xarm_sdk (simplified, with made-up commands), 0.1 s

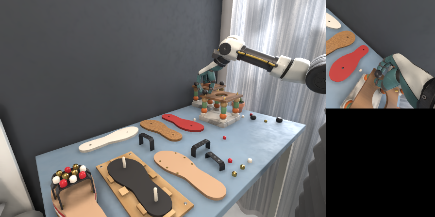R 525 -353 149, -1 -1 -100, 99 -16 -1, 27, tips 16 26 124, 24 68 126, 6 68 125, -10 41 63, -21 39 57. Base. Camera 234 409 346, 55 -77 -33, -82 -57 -4
arm.set_servo_cartesian([525.2, -353.0, 149.2, -179.6, 0.5, 80.7])
arm.set_gripper_position(240)
arm.move_thumb(15.6, 25.8, 124.3)
arm.move_index(23.8, 68.1, 125.7)
arm.move_middle(5.8, 67.8, 125.0)
arm.move_ring(-9.8, 41.1, 62.8)
arm.move_little(-21.3, 39.5, 56.7)
base.move(0.0, 0.0, 0.0)

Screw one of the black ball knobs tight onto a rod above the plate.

arm.set_servo_cartesian([524.9, -352.2, 149.5, -180.1, 0.0, 108.7])
arm.set_gripper_position(239)
arm.move_index(23.7, 68.0, 125.6)
arm.move_middle(5.8, 68.0, 125.0)
arm.move_ring(-9.8, 41.0, 64.1)
arm.move_little(-21.3, 39.4, 58.1)
base.move(0.0, 0.1, 0.0)
